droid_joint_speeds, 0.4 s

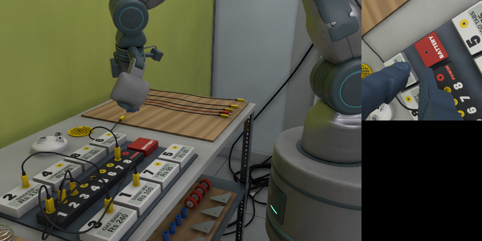R joints -3 20 110 -25 49 -1, 537 -56 1009, 7 -31 -95, -32 89 -32, 18. Torso joints 164. Base. Camera 395 750 1283, 2 -93 -36, -100 -2 0

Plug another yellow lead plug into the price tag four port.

[-0.01, 0.35, -0.29, -0.56, 0.47, -0.64, 0.80, 0.000, 0.000, 0.000, 0.000]
